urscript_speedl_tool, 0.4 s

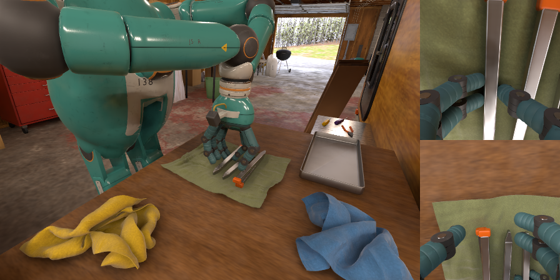R 49 246 440, -1 100 1, -85 -1 52, 50, tips 0 -34 146, 12 33 147, -12 33 147. L 73 319 606, -2 100 1, 85 2 -52, 12, tips 0 16 146, 12 -13 148, -12 -13 147. Base. Camera 1138, 1 41 91, 100 -3 0

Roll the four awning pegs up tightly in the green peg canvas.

speedl(in_tool([0.000, 0.000, 0.000, 0.00, 0.00, 0.00]), a=5) # right
rq_move(154) # right
set_thumb([0.000, 0.000, 0.000]) # right
set_index([0.000, 0.000, 0.000]) # right
set_middle([0.000, 0.000, 0.000]) # right
speedl(in_tool([0.000, 0.000, 0.000, 0.00, 0.00, 0.00]), a=5) # left
rq_move(255) # left
set_thumb([0.000, -0.049, -0.029]) # left
set_index([0.000, 0.041, -0.022]) # left
set_middle([0.000, 0.040, -0.021]) # left
set_base([0.000, 0.000, 0.000])
